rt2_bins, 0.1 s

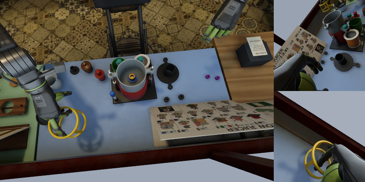R 598 -250 987, -6 15 -99, 100 -3 -7, 94, tips 15 -12 123, 21 51 123, 4 142 112, -12 50 119, -28 76 109. L 364 338 1012, -1 0 -100, -77 64 0, 45, tips 16 -17 124, 23 -77 126, 6 -77 125, -10 -41 66, -21 -39 60. Base. Camera 722 1 1513, -29 2 -96, 13 99 -2

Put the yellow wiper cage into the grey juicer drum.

0 119 142 137 129 128 126 6 128 128 128 128 128 128 128 128 128 128 128 128 128 128 128 128 128 128 128 128 128 135 128 128 128 128 128 128 128 128 128 128 128 128 128 128 128 128 128 128
